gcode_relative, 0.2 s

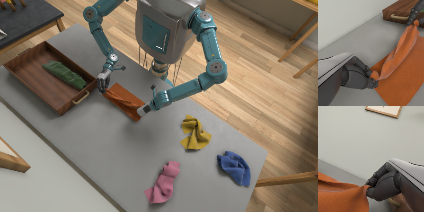R 571 -34 876, 57 45 -68, 77 0 64, 0, tips 14 38 125, 21 48 125, 4 46 125. L 514 220 860, -27 -29 -92, -94 27 19, 0, tips 15 -44 125, 23 -51 126, 5 -47 126. Base. Camera 895 493 1792, -44 -20 -87, -59 79 12

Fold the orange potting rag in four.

T1 G91 G1 X-9.7 Y-0.2 Z-10.5 A0.0 B0.0 C0.0 S0.4
T2 G91 G1 X-6.4 Y-0.4 Z-6.2
